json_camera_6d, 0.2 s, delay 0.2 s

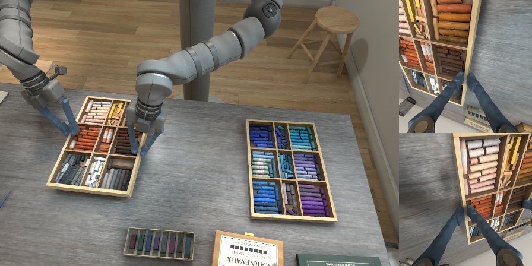R -401 -9 784, 22 74 64, 97 -10 -22, 8. L -179 48 752, -30 69 66, 95 28 13, 8. Camera 720, 2 -54 -84
{"right": {"position": [-0.401, -0.009, 0.784], "rotation": [0.097, -0.666, 0.739, 0.971, -0.100, -0.218], "gripper": 0.008}, "left": {"position": [-0.179, 0.048, 0.752], "rotation": [0.096, -0.669, 0.737, 0.951, 0.281, 0.132], "gripper": 0.008}}

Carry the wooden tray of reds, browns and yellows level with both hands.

{"right": {"position": [-0.418, 0.002, 0.803], "rotation": [0.095, -0.667, 0.739, 0.971, -0.100, -0.216], "gripper": 0.000}, "left": {"position": [-0.196, 0.058, 0.772], "rotation": [0.106, -0.667, 0.737, 0.948, 0.292, 0.128], "gripper": 0.000}}
